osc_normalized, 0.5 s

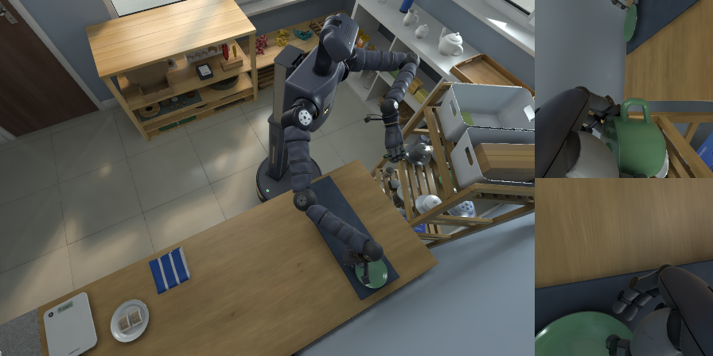R 587 -521 41, 51 15 -85, -81 -24 -53, 24, tips 15 27 124, 24 66 125, 6 66 126, -10 40 66, -22 39 59. L 500 12 178, 62 8 -78, -23 97 -9, 65, tips 15 -9 125, 21 -90 127, 4 -89 125, -13 -89 122, -28 -90 109. Base. Camera 340 -878 1201, -24 39 -89, 84 55 1

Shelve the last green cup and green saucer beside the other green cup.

[0.103, 0.024, -0.048, 0.000, 0.000, 0.000, 0.49, 0.000, 0.000, 0.000, 0.000, 0.000, 0.000, 0.000, 0.000, 0.000, 0.000, 0.000, 0.000, 0.000, 0.000, 0.000, 0.000, 0.000, 0.000, 0.000, 0.000, 0.000, -0.05, 0.000, 0.000, 0.000, 0.000, 0.000, 0.000, 0.000, 0.000, 0.000, 0.000, 0.000, 0.000, 0.000, 0.000, 0.000, 0.000, 0.000, 0.000]
